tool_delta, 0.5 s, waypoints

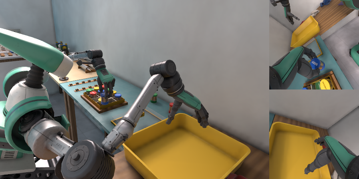R 194 352 551, 0 100 0, 100 0 8, 96, tips 15 -12 123, 21 106 124, 4 106 125, -13 107 122, -28 104 102. L -143 414 885, 1 100 2, -66 -1 75, 36, tips 15 -19 124, 24 -71 125, 6 -71 125, -10 -40 60, -21 -40 54. Base. Camera 541, 2 39 92, 100 -4 0

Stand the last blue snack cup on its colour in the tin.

R500500500 L488552490500500460485t501490499i499505499m500503499r500499497l500499497 B500500500
